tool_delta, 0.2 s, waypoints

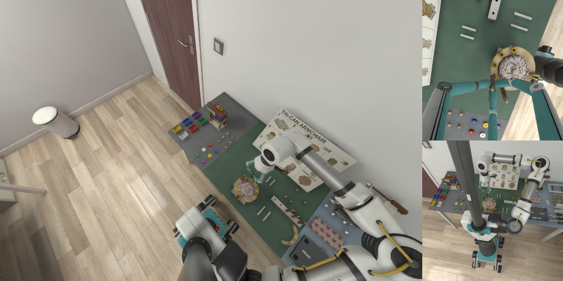R 217 764 193, -1 100 -3, -88 -2 -47, 8, tips 0 -11 199, 9 5 198, -8 5 198. Base. Camera 1773, 0 89 45, 100 0 0

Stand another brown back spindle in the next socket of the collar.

R492510511499500502492t500504499i494497498m506496498 B500500500
